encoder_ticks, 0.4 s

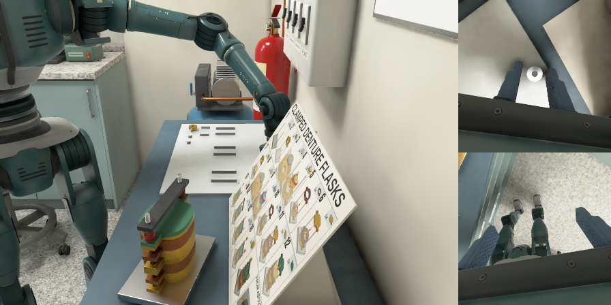R joints 119 47 -94 114 -65 98 -112, 378 -176 1225, 0 0 -100, 0 -100 0, 110. L joints 67 64 -97 69 -91 45 11, 505 494 861, 26 0 -97, 8 -100 2, 34. Torso joints 501. Base. Camera 1038 -150 1347, -69 58 -43, 65 76 0
3405,2584,974,3341,1311,3158,768,110,2806,2773,940,2828,1009,2562,2175,34,501,0,0,2048

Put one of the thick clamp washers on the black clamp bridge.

3405,2584,974,3341,1311,3158,768,110,2806,2773,940,2827,1010,2562,2174,0,501,0,0,2048
